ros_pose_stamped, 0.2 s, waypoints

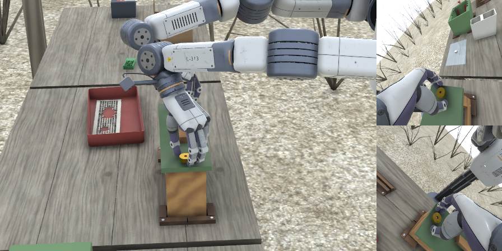R 610 -143 165, 0 0 -100, -99 -17 0, 38, tips 15 20 125, 24 73 126, 6 73 125, -10 40 66, -21 39 59. L 613 146 165, 0 1 -100, 60 -80 -1, 37, tips 15 -21 124, 23 -73 125, 6 -73 125, -10 -40 66, -22 -39 59. Base. Camera 679 1349 850, -5 -89 -45, -100 7 -1
right_pose: {position: {x: 0.6096, y: -0.1435, z: 0.1649}, orientation: {x: -0.763, y: 0.646, z: 0.002, w: 0.001}}
right_gripper: {position: 0.0376}
right_thumb: {thumb_x: 0.0155, thumb_y: 0.0204, thumb_z: 0.1247}
right_index: {index_x: 0.0235, index_y: 0.0728, index_z: 0.1257}
right_middle: {middle_x: 0.0063, middle_y: 0.0730, middle_z: 0.1250}
right_ring: {ring_x: -0.0096, ring_y: 0.0403, ring_z: 0.0659}
right_little: {little_x: -0.0213, little_y: 0.0388, little_z: 0.0594}
left_pose: {position: {x: 0.6134, y: 0.1457, z: 0.1647}, orientation: {x: -0.949, y: -0.314, z: 0.000, w: 0.004}}
left_gripper: {position: 0.0375}
left_thumb: {thumb_x: 0.0149, thumb_y: -0.0205, thumb_z: 0.1242}
left_index: {index_x: 0.0235, index_y: -0.0733, index_z: 0.1250}
left_middle: {middle_x: 0.0060, middle_y: -0.0727, middle_z: 0.1251}
left_ring: {ring_x: -0.0097, ring_y: -0.0401, ring_z: 0.0661}
left_little: {little_x: -0.0216, little_y: -0.0392, little_z: 0.0592}
base: {forward: 0.0000, left: 0.0000, turn_left: 0.000}

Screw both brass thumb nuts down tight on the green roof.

right_pose: {position: {x: 0.6100, y: -0.1442, z: 0.1639}, orientation: {x: -0.793, y: 0.609, z: 0.003, w: 0.001}}
right_gripper: {position: 0.0382}
right_thumb: {thumb_x: 0.0153, thumb_y: 0.0205, thumb_z: 0.1247}
right_index: {index_x: 0.0234, index_y: 0.0737, index_z: 0.1256}
right_middle: {middle_x: 0.0066, middle_y: 0.0736, middle_z: 0.1258}
right_ring: {ring_x: -0.0096, ring_y: 0.0405, ring_z: 0.0659}
right_little: {little_x: -0.0211, little_y: 0.0389, little_z: 0.0585}
left_pose: {position: {x: 0.6139, y: 0.1461, z: 0.1646}, orientation: {x: -0.935, y: -0.355, z: -0.001, w: 0.005}}
left_gripper: {position: 0.0385}
left_thumb: {thumb_x: 0.0144, thumb_y: -0.0207, thumb_z: 0.1242}
left_index: {index_x: 0.0237, index_y: -0.0734, index_z: 0.1251}
left_middle: {middle_x: 0.0061, middle_y: -0.0733, middle_z: 0.1248}
left_ring: {ring_x: -0.0098, ring_y: -0.0402, ring_z: 0.0657}
left_little: {little_x: -0.0210, little_y: -0.0390, little_z: 0.0585}
base: {forward: 0.0000, left: -0.0007, turn_left: -0.001}
